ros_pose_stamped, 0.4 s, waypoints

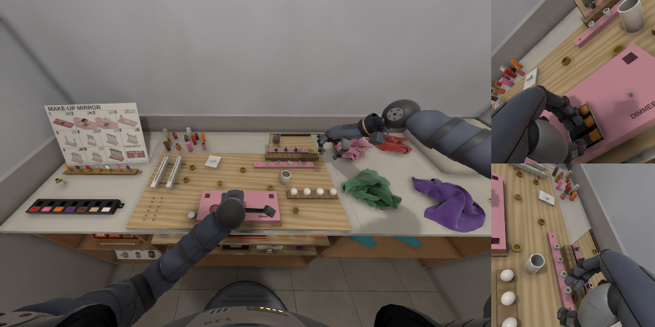R 560 -306 1033, 0 0 -100, 64 77 0, 31, tips 16 23 125, 24 69 126, 6 70 125, -10 40 66, -21 39 60. L 410 28 881, 0 2 -100, -100 -1 0, 18, tips 15 -30 124, 25 -63 125, 6 -64 125, -10 -40 65, -21 -39 59. Base. Head 0 48. Camera 129 0 1455, 67 0 -74, 0 -100 0
right_pose: {position: {x: 0.5601, y: -0.3060, z: 1.0326}, orientation: {x: 0.341, y: 0.940, z: 0.001, w: 0.001}}
right_gripper: {position: 0.0310}
right_thumb: {thumb_x: 0.0156, thumb_y: 0.0235, thumb_z: 0.1247}
right_index: {index_x: 0.0241, index_y: 0.0694, index_z: 0.1258}
right_middle: {middle_x: 0.0064, middle_y: 0.0695, middle_z: 0.1252}
right_ring: {ring_x: -0.0096, ring_y: 0.0403, ring_z: 0.0656}
right_little: {little_x: -0.0213, little_y: 0.0389, little_z: 0.0596}
left_pose: {position: {x: 0.4098, y: 0.0278, z: 0.8814}, orientation: {x: -0.712, y: 0.702, z: 0.008, w: 0.009}}
left_gripper: {position: 0.0184}
left_thumb: {thumb_x: 0.0149, thumb_y: -0.0304, thumb_z: 0.1240}
left_index: {index_x: 0.0247, index_y: -0.0633, index_z: 0.1250}
left_middle: {middle_x: 0.0062, middle_y: -0.0641, middle_z: 0.1249}
left_ring: {ring_x: -0.0100, ring_y: -0.0399, ring_z: 0.0653}
left_little: {little_x: -0.0212, little_y: -0.0391, little_z: 0.0593}
base: {forward: 0.0000, left: 0.0000, turn_left: 0.000}
head: {pan: 0.001, tilt: 0.837}

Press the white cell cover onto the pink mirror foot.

right_pose: {position: {x: 0.5599, y: -0.3059, z: 1.0327}, orientation: {x: 0.341, y: 0.940, z: 0.001, w: 0.001}}
right_thumb: {thumb_x: 0.0155, thumb_y: 0.0227, thumb_z: 0.1247}
right_index: {index_x: 0.0241, index_y: 0.0693, index_z: 0.1259}
right_middle: {middle_x: 0.0064, middle_y: 0.0696, middle_z: 0.1252}
right_ring: {ring_x: -0.0096, ring_y: 0.0403, ring_z: 0.0650}
right_little: {little_x: -0.0210, little_y: 0.0394, little_z: 0.0591}
left_pose: {position: {x: 0.5537, y: 0.0943, z: 0.8963}, orientation: {x: -0.671, y: 0.742, z: 0.006, w: 0.003}}
left_gripper: {position: 0.0279}
left_thumb: {thumb_x: 0.0152, thumb_y: -0.0256, thumb_z: 0.1244}
left_index: {index_x: 0.0237, index_y: -0.0686, index_z: 0.1248}
left_middle: {middle_x: 0.0062, middle_y: -0.0682, middle_z: 0.1251}
left_ring: {ring_x: -0.0100, ring_y: -0.0399, ring_z: 0.0656}
left_little: {little_x: -0.0210, little_y: -0.0392, little_z: 0.0596}
base: {forward: -0.0001, left: 0.0000, turn_left: 0.000}
